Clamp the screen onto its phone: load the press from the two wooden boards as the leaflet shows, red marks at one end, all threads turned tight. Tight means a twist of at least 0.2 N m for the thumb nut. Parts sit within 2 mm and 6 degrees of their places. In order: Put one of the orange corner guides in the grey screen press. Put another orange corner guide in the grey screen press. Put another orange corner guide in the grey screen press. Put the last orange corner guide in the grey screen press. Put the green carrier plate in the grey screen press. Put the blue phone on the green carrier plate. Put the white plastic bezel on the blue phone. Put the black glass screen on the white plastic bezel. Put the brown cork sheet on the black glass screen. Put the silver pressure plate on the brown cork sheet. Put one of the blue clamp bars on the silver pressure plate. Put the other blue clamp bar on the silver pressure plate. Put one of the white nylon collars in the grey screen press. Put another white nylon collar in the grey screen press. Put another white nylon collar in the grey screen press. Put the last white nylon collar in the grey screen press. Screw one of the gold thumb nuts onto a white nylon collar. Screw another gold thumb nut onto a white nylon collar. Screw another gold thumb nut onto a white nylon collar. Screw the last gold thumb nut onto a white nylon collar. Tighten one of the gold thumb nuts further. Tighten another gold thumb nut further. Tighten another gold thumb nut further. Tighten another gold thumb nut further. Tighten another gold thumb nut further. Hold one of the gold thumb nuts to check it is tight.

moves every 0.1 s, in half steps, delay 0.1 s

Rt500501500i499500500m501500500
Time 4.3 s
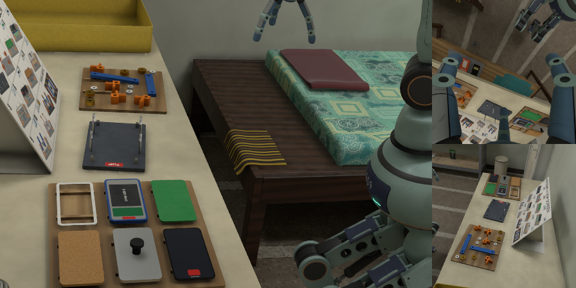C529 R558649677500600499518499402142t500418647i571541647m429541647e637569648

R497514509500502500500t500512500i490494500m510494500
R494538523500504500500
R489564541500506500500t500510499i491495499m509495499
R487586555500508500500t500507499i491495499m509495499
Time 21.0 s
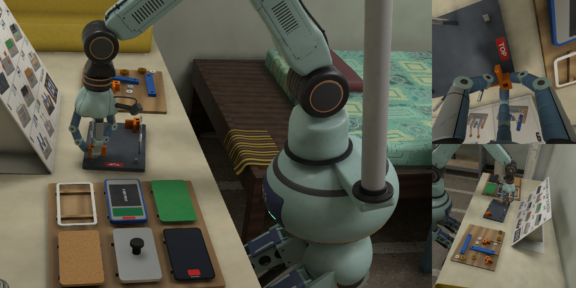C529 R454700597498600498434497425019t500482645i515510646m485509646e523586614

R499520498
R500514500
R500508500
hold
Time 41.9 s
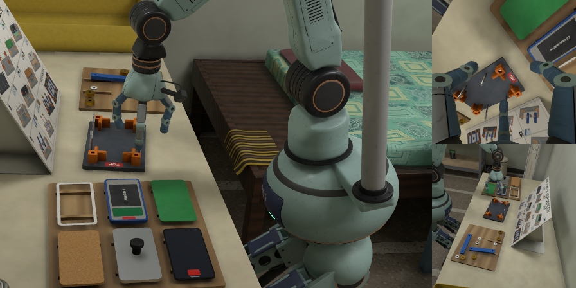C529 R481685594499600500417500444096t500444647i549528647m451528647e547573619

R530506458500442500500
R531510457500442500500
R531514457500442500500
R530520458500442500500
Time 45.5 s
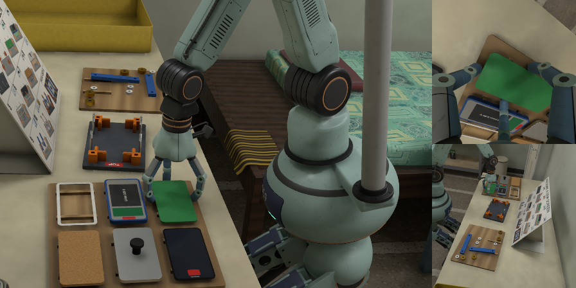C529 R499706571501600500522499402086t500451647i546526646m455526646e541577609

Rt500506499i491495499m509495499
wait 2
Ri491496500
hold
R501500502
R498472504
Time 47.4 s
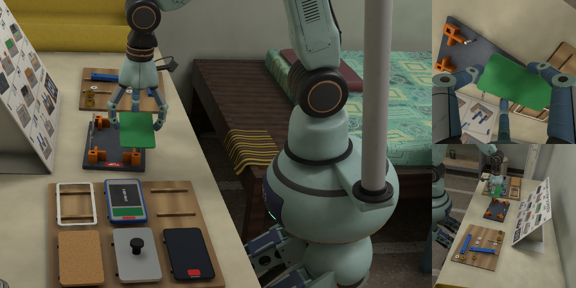C529 R474685611500600499512499401082t500454646i545525647m457525647e546573621

R450506583503506501500
R461522563
R474540540501502502500
R486558519501502502500i490497499
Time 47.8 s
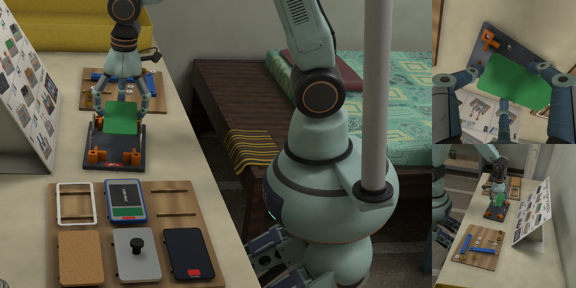C529 R465688626500600500509500400082t500454646i545525647m457525647e537577624

R495564506
R500542500500500500500
hold
hold
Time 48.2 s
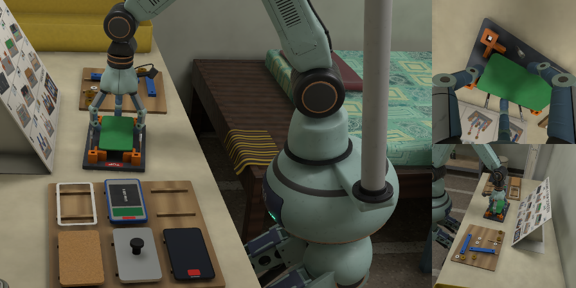C529 R464699628500600500508500400082t500454646i545525647m457525647e530580624

hold
R497504502496500501500
R496512505493502500500
R499522506
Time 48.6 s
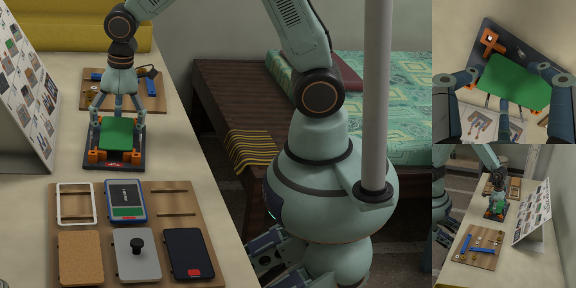C529 R463699628500600498507498400082t500454646i545525647m457525647e530580625

R499528503498500501500
R500522500t500503500i490498499
R500514500
hold
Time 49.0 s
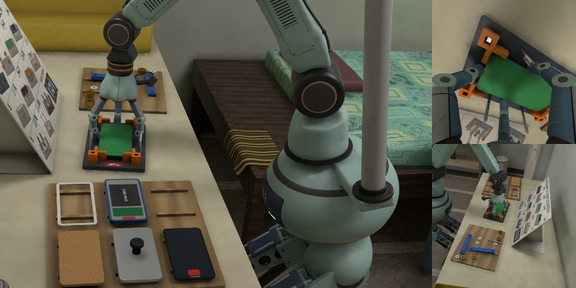C529 R463704629500600497507497400082t500454646i545526647m457525647e527582625

hold
R500502500t500502500i493498500m507498499
Rt500501500i498499500m502499500
Rt500499500i501501500m499500500
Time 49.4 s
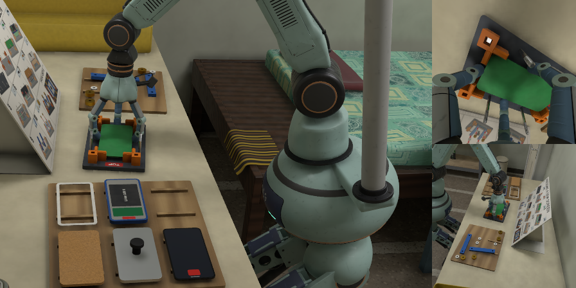C529 R463705629499600497507497400082t500454646i545526647m457525647e527583625

Rt500496500i503502500m497502500
Rt500494500i504502500m496503500
Rt500488500i505503500m494504500
Rt500488500i501501500m497502500
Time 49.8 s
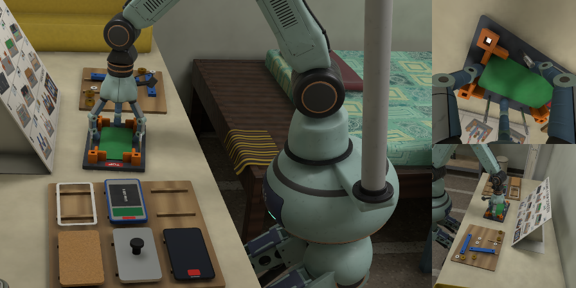C529 R463705629500600497507497400090t500451646i548528647m453527647e527583625

Rt500489500
R500500500
hold
R500494500t500501500
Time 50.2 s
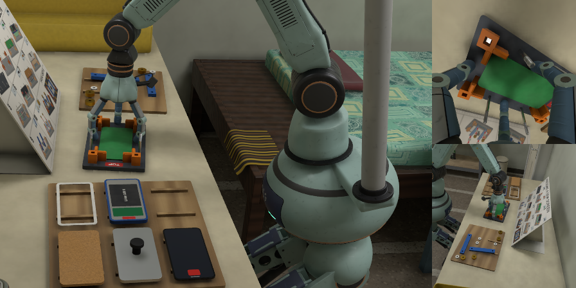C529 R463705629500600497507497400100t500439646i549529647m451529647e527583625

R500466500t500504501
R502436499t500505501
R501422494t500503500
R503426486
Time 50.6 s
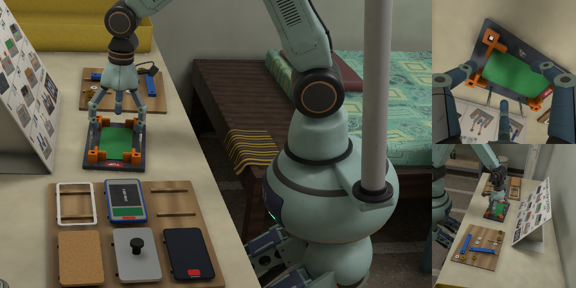C529 R463695629499600496507497400098t500442647i549529647m451529647e531580625

R507448464502498499500
R512474436502496499500
R517490404500494500500
R521498382500492500500
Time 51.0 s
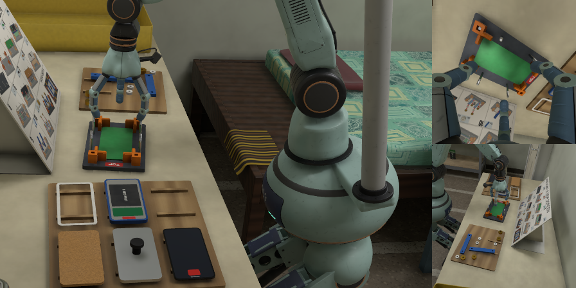C529 R465685618499600498509498400097t500443647i549529647m451529647e538576623

R525500369502490499500
R525502369502490499500
R526502367500492500500
R524504375500492500500
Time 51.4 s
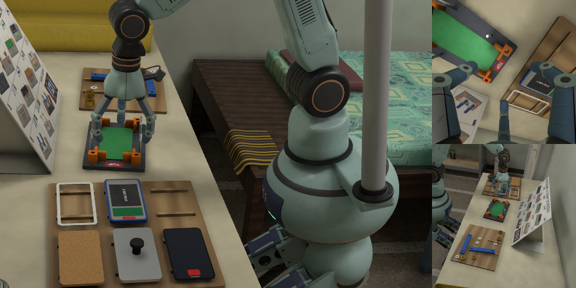C529 R470685590500600500516500401097t500443647i549529647m451529647e540576617

R520516397499494498500
R515530422499496498500
R509546446497496499500
R506554459
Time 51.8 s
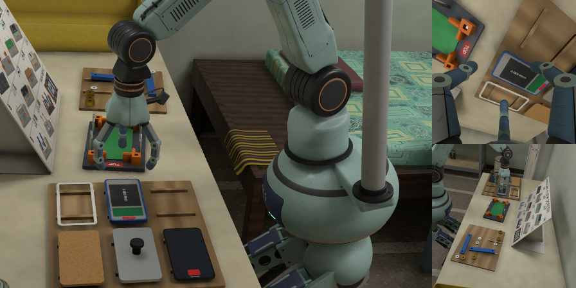C529 R474690570500600501520501402097t500443647i549529647m451529647e536579609

R505536479
R503512493500500500500
hold
hold
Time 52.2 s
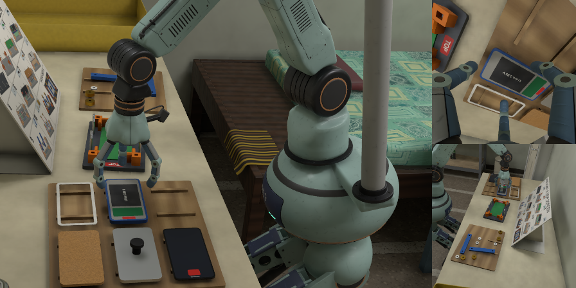C529 R475696566500600500521500402097t500443647i549529647m451529647e533582606

R500512500
R499524498
R497530499
R498532501
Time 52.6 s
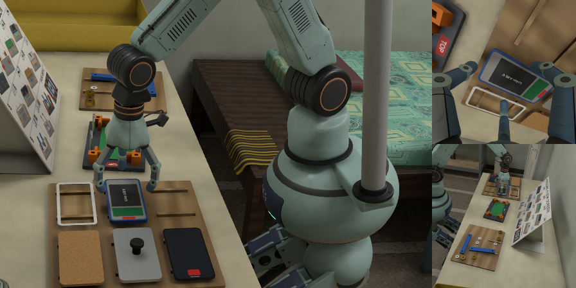C529 R475699565500600500521500402097t500443647i549529647m451529647e531583605

R500530500
R500522500
R500512500
hold
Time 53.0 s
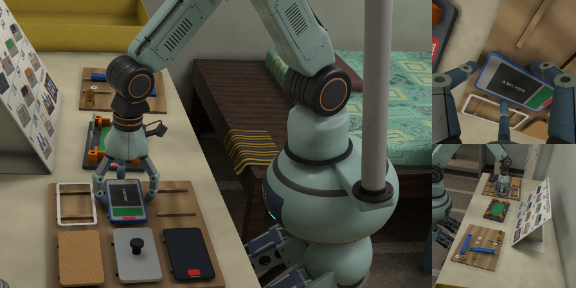C529 R475705566500600500521500402097t500443647i549529647m451529647e529585603

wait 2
Rt500504500i496497500m504497500
hold
Ri496497500
Rt500502500i496498500m504498500
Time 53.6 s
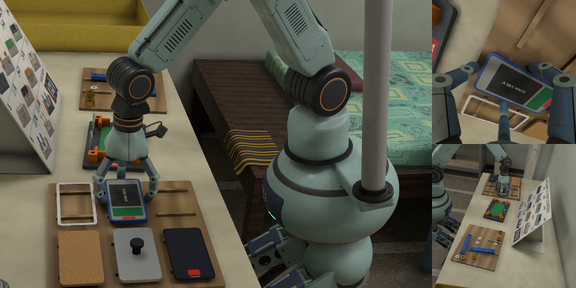C529 R475705566500600500521500402091t500446646i546527647m454527647e528585603

Rt500502500i496498500m504498500
Rt500503500i500501500m500500499
Rt500505500i500501500m499500500
Rt500505500
Rt500501500i496498500m504498500
Rt500503499i492495499m509495499
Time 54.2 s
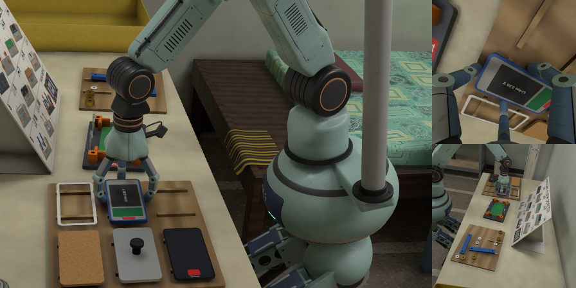C529 R475705566500600500521500402087t500451647i545527647m454526647e528585603

Rt500507499i488492498m513493498
Ri488493499
Ri488495499m512495499
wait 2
R499466503
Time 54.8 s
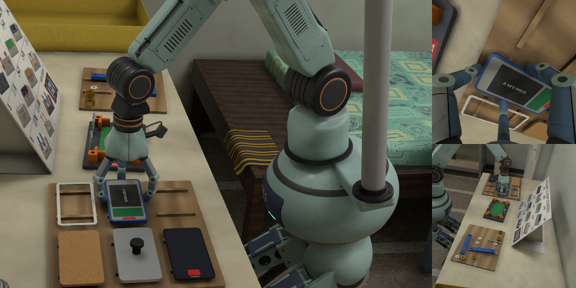C529 R475705566500600500521500402082t500452646i544524646m456524646e528585603

R498434508
R496420527
R491420544500502500500
R488442557500504500500
